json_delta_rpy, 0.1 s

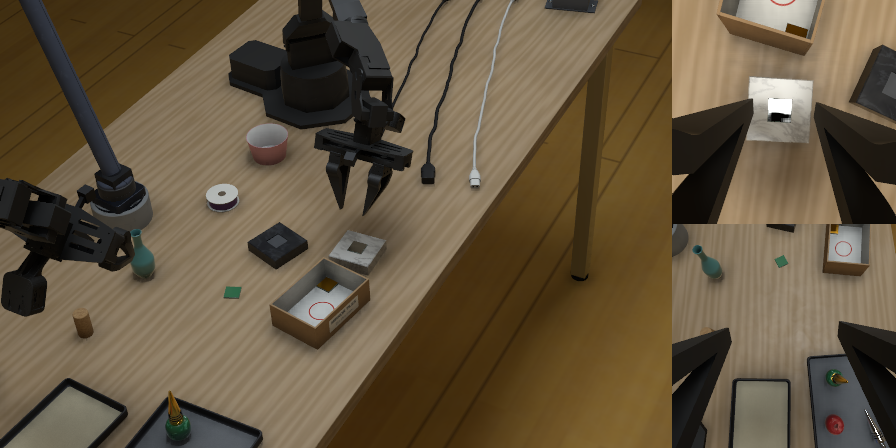R 311 -272 1074, -5 58 -81, 99 12 2, 66. L 402 134 910, 4 -37 -93, -98 -18 3, 38. Camera 1248 -934 2006, -49 59 -64, 80 59 -7

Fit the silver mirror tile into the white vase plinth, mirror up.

{"left": {"position": {"x": 0.4, "y": -1.8, "z": 10.0}, "rotation": {"roll": -3.0, "pitch": -1.2, "yaw": 0.4}, "grip": 0.56}}
